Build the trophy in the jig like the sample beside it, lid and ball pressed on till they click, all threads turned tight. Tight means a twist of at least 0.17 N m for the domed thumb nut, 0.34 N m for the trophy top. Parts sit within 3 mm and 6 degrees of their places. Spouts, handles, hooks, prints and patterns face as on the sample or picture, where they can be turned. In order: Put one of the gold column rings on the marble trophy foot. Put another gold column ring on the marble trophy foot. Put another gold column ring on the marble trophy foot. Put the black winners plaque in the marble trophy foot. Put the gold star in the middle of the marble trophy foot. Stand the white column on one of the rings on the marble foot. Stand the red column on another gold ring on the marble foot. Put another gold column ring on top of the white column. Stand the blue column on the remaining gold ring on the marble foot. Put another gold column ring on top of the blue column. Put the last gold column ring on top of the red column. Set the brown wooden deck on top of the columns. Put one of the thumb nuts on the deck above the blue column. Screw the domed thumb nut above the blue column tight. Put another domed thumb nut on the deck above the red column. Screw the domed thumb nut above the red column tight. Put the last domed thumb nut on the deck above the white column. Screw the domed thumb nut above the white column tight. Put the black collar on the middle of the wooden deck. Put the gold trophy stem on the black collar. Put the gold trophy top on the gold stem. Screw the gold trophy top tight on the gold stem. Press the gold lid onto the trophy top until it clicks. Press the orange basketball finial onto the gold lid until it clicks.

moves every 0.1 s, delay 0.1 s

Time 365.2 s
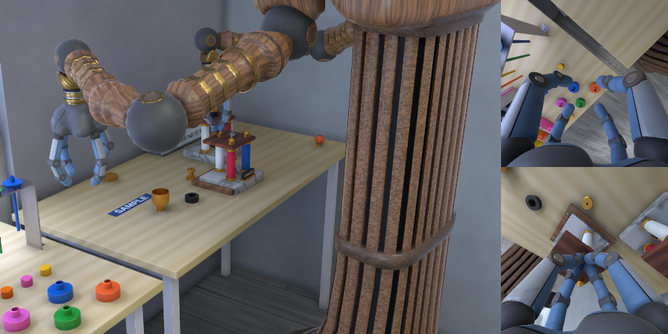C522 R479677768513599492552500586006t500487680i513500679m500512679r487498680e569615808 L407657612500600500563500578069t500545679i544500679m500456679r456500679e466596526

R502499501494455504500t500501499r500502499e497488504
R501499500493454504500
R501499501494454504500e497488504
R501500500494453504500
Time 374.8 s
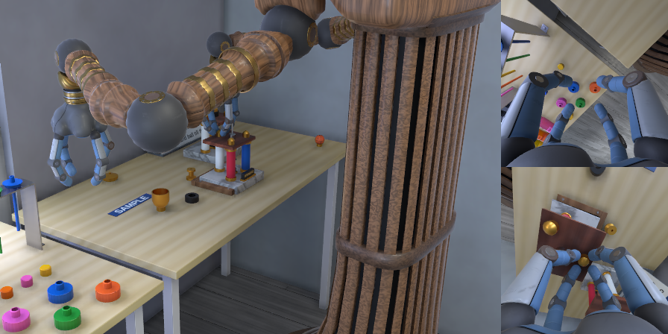C522 R481681768500600500444500583028t500476679i524500679m500524679r476500679e575607813 L407657612500600500563500578069t500545679i544500679m500456679r456500679e466596526

hold
hold
hold
R501500500t500502500i497500500m501497500r503501500
R501499500t500504500i495500500m501495500r505501500
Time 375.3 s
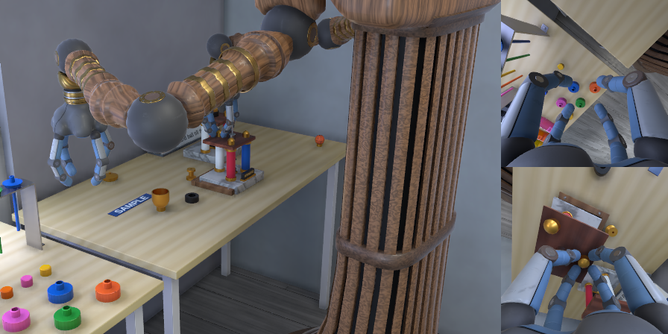C522 R481681768500600500441500581028t500476679i524500679m500524679r476500679e575607813 L407657612500600500563500578069t500545679i544500679m500456679r456500679e466596526

Rt500504500i495500500m500495500r505500500
Rt500505500i495500500m500495500r505500500
Rt500503499i495500498m500495498r505500498
Rt500510495i485500492m500485492r515500492
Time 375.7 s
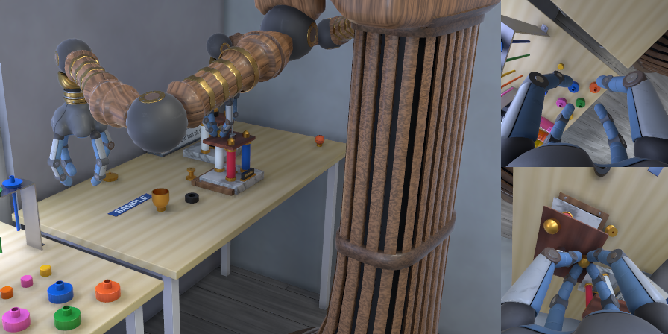C522 R481681768500600500442500581019t500480679i519500679m500519679r481500679e575607813 L407657612500600500563500578069t500545679i544500679m500456679r456500679e466596526

Rt500503499i496500498m500496498r504500498
R501499500500501500500t500508496i488500494m500488494r512500494
R501499500500508500500t500514492i481500489m500482489r520500488
R501499500500515501500t500515491i478500486m500479487r523499486e499505498
